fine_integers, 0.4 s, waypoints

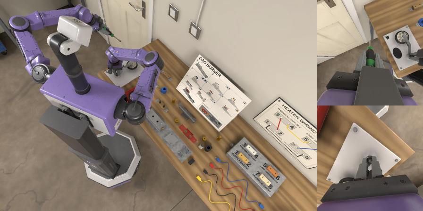R 423 85 45, 1 0 -100, -34 94 0, 15. L 602 240 211, 40 -42 -82, -85 -50 -16, 25. Base. Camera -275 -451 1250, 44 12 -89, 40 -92 7
42290,8452,4491,-5347,30908,-21,1467,60206,23951,21122,24371,-14720,8738,2501,0,0,0

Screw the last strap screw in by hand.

42271,8405,4538,-5493,30890,-28,1467,60192,23933,21163,24371,-14725,8747,901,-7,0,-2
